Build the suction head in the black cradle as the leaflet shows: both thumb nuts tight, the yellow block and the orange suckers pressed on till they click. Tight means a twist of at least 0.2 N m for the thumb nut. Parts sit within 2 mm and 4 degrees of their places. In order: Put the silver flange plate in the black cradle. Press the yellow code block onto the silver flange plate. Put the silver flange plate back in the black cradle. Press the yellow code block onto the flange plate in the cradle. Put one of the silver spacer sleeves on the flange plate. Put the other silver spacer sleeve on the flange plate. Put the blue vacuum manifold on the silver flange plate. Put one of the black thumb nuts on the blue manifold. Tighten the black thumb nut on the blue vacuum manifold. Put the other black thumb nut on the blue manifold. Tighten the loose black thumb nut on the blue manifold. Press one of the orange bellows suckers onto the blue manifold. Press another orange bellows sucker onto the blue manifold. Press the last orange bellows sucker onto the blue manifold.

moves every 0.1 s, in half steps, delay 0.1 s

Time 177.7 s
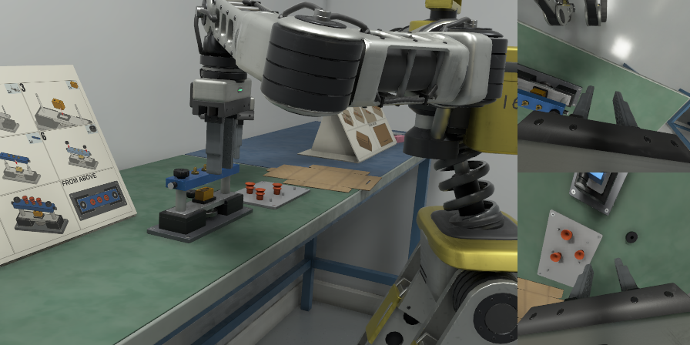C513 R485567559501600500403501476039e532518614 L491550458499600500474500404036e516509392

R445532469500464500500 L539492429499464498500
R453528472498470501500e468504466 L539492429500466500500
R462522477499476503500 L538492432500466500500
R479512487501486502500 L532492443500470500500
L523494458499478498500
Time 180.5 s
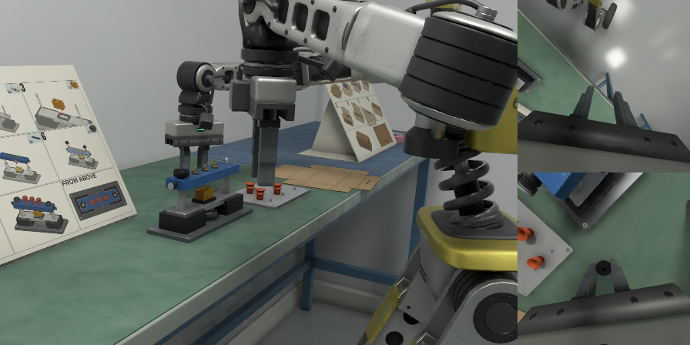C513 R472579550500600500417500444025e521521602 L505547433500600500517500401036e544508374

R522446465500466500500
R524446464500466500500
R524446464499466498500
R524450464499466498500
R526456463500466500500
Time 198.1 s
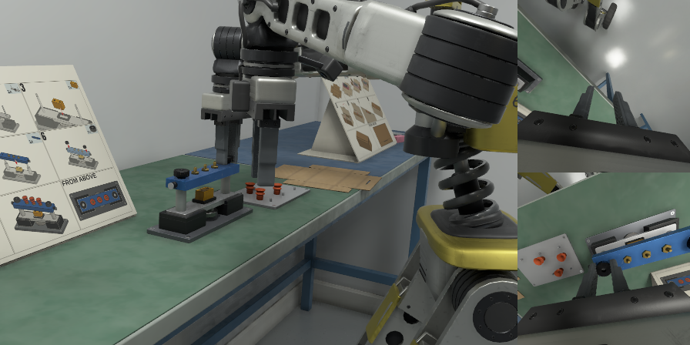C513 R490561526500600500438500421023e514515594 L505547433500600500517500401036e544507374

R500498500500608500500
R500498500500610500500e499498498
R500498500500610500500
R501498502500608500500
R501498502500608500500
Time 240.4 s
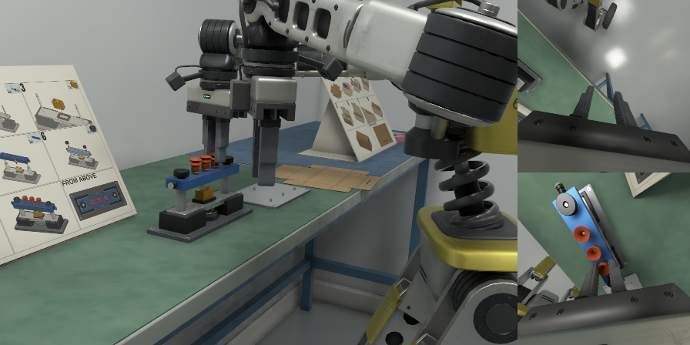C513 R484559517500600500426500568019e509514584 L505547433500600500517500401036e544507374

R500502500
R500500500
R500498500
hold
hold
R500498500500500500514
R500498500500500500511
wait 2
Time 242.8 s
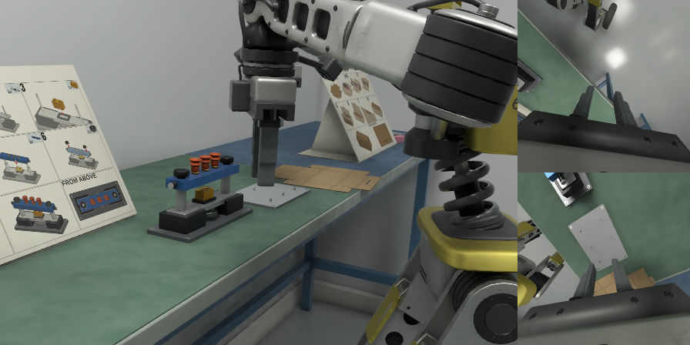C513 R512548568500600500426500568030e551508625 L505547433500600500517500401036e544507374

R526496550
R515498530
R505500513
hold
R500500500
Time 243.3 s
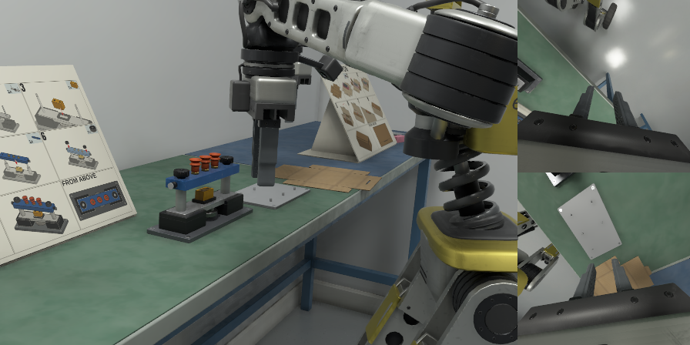C513 R517547578500600500426500568030e565508629 L505547433500600500517500401036e544507374

hold
hold
hold
hold
hold
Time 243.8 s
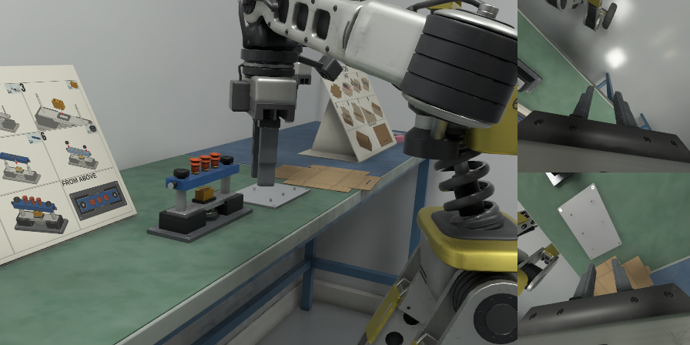C513 R517547578500600500426500568030e565508629 L505547433500600500517500401036e544507374

hold
hold
hold
hold
hold
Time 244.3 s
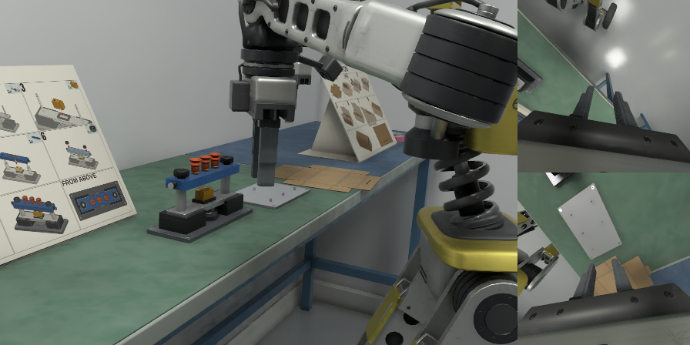C513 R517547578500600500426500568030e565508629 L505547433500600500517500401036e544507374

done
